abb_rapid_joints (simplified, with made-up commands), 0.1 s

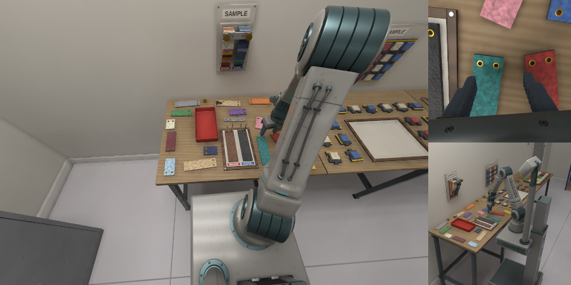R joints 21 26 -4 123 12 26 -45, 455 -170 65, 10 2 -99, 16 -99 -1, 59. Torso joints 495. Base. Head -5 56. Camera -5 144 695, 56 -5 -83, -9 -100 0
MoveAbsJ [21.4,26.2,-4.3,123.4,12.5,26.3,-45.3], v10, fine, tool0;
g_MoveTo 58.8;
Set_torso [495.3];
Set_base [0.0,0.0,0.0];
Set_head [-5.0,56.0];

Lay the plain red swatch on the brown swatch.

MoveAbsJ [29.5,27.9,-2.4,120.2,11.6,28.5,-55.0], v400, fine, tool0;
Set_base [-0.1,0.0,0.0];
